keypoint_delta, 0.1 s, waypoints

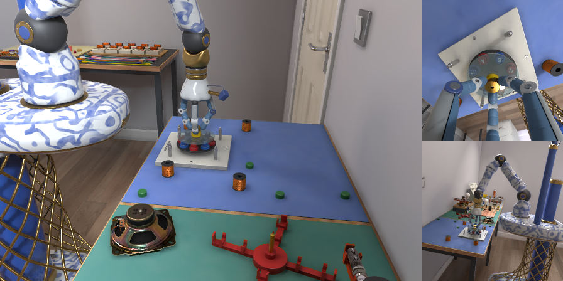R -38 389 897, -1 100 2, -89 0 -45, 24, tips 0 -20 147, 17 10 147, -18 10 147. Base. Camera 471, 1 44 90, 100 -1 0

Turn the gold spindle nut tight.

R500500502495501481502500515t500506497i492496496m506496496 B500500500
